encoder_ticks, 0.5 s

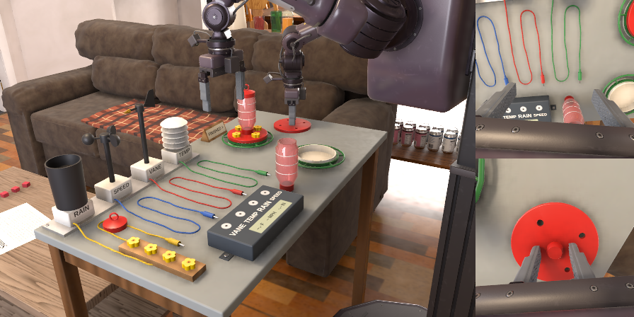R joints 88 28 -118 60 -63 12 93, 589 -251 27, 0 0 -100, 54 -84 0, 40. L joints 124 41 -122 107 -74 21 152, 472 198 233, 0 0 -100, 0 -100 0, 110. Torso joints 713. Base. Camera -325 987 577, 63 -66 -41, -73 -68 -4
3045,2366,707,2735,1328,2183,3106,40,3457,2510,660,3268,1204,2290,3783,110,713,0,0,2048

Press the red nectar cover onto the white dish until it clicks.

3049,2360,687,2735,1342,2193,3116,0,3458,2510,660,3268,1203,2291,3783,110,712,0,0,2048
